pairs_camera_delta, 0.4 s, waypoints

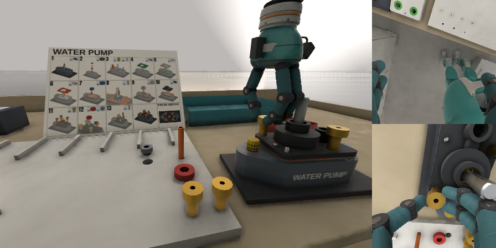R 154 -19 310, 1 95 31, 33 29 -90, 21, tips 0 -19 145, 12 19 146, -12 18 146. L -355 -192 -82, 0 95 31, 88 -15 46, 126, tips 0 75 145, 12 -74 147, -12 -74 147. Base. Head -29 18. Camera 190, 0 -95 -31

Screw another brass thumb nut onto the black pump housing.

R: position x=+0 y=+0 z=+0 rotation rx=+0.0 ry=+1.4 rz=+0.5 grip=-3 thumb thumb_x=+0 thumb_y=+2 thumb_z=-1 index index_x=+0 index_y=-3 index_z=+0 middle middle_x=+0 middle_y=-2 middle_z=+0 | L: position x=+0 y=+0 z=+0 | base forward=+0 left=+0 turn_left=+0.0 | head pan=+0.2 tilt=-0.1
